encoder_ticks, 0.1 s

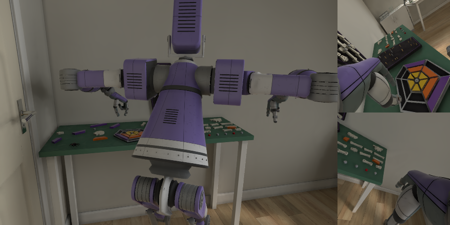R joints 115 113 -90 129 84 -50 8, 360 -406 161, 0 0 -100, 98 17 0, 72, tips 15 -12 123, 15 106 124, 6 44 74, -10 40 66. L joints 120 115 -101 114 119 -63 -64, 302 428 124, 0 0 -100, -60 80 0, 14, tips 15 -27 125, 15 -67 126, 6 -44 74, -10 -40 66. Torso joints 406. Base. Camera -866 -209 469, 93 27 -25, 28 -96 1
3358,3334,1019,3519,3003,1480,2140,72,15,-12,123,15,106,124,6,44,74,-10,40,66,3415,3354,904,3341,3401,1336,1320,14,15,-27,125,15,-67,126,6,-44,74,-10,-40,66,406,0,0,2048

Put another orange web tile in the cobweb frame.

3360,3335,1024,3519,3007,1476,2139,72,15,-12,123,15,106,124,6,43,75,-10,40,66,3411,3321,878,3262,3456,1203,1059,14,16,-27,125,15,-67,126,7,-44,74,-10,-40,66,404,0,0,2048
